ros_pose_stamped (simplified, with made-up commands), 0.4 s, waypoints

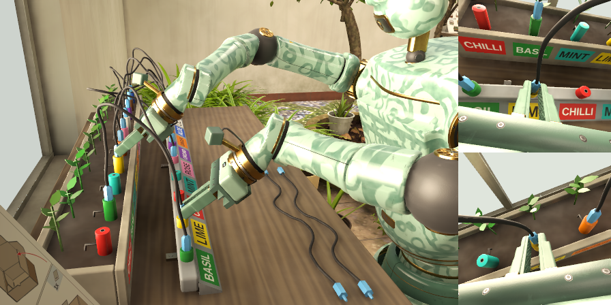R 789 -68 118, 74 -11 -66, -16 -99 -2, 13. L 666 132 70, 76 -13 -64, -17 -98 0, 13. Base. Camera 709 773 437, -17 -91 -37, -98 18 1
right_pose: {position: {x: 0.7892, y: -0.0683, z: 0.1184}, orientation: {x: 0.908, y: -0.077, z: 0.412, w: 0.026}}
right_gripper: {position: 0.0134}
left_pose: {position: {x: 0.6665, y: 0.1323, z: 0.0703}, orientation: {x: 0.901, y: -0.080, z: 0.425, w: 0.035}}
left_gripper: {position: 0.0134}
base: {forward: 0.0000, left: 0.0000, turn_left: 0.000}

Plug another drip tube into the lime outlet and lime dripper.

right_pose: {position: {x: 0.7908, y: -0.0684, z: 0.1223}, orientation: {x: 0.904, y: -0.077, z: 0.419, w: 0.027}}
right_gripper: {position: 0.0364}
left_pose: {position: {x: 0.6672, y: 0.1324, z: 0.0724}, orientation: {x: 0.900, y: -0.080, z: 0.427, w: 0.036}}
left_gripper: {position: 0.0364}
base: {forward: 0.0002, left: 0.0002, turn_left: 0.000}
